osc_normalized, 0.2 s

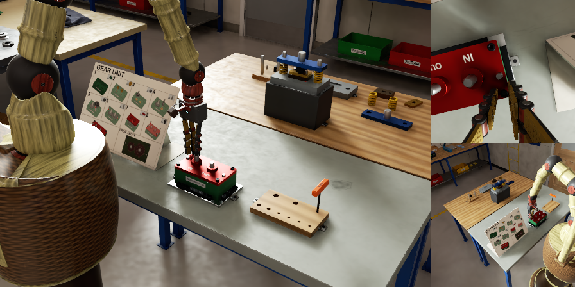R 514 -94 99, 0 0 -100, 13 99 0, 19. Base. Camera -575 -1124 981, 66 56 -50, 65 -76 0

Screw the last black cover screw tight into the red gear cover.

[-0.003, -0.001, -0.001, 0.004, 0.001, -0.277, 1.00, 0.000, 0.000, 0.000]
